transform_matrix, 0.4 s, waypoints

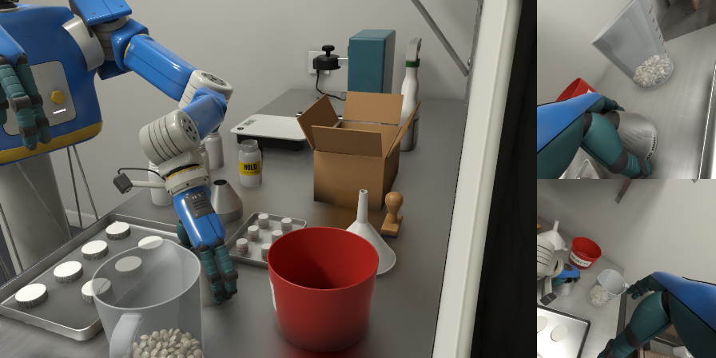R 584 -194 289, 0 0 -100, 100 0 0, 96, tips 15 -12 123, 21 106 124, 4 106 125. L 695 -27 20, 0 0 -100, -98 21 0, 75, tips 15 -1 124, 21 -92 125, 4 -91 125. Camera 1174 -379 454, -63 65 -42, 73 68 -4
right matrix: 0.001 1.000 -0.002 0.584 1.000 -0.001 0.001 -0.194 0.001 -0.002 -1.000 0.289; gripper: 0.096; thumb: 0.015 -0.012 0.123; index: 0.021 0.106 0.124; middle: 0.004 0.106 0.125
left matrix: -0.207 -0.978 0.001 0.695 -0.978 0.207 -0.002 -0.027 0.002 -0.001 -1.000 0.020; gripper: 0.075; thumb: 0.015 -0.001 0.124; index: 0.021 -0.092 0.125; middle: 0.004 -0.091 0.125

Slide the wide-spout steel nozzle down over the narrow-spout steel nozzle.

right matrix: 0.001 1.000 -0.001 0.584 1.000 -0.001 0.000 -0.193 0.000 -0.001 -1.000 0.289
left matrix: -0.207 -0.978 0.001 0.695 -0.978 0.207 -0.002 -0.027 0.002 -0.001 -1.000 0.021; gripper: 0.057; thumb: 0.016 -0.030 0.123; index: 0.021 -0.076 0.126; middle: 0.004 -0.083 0.125
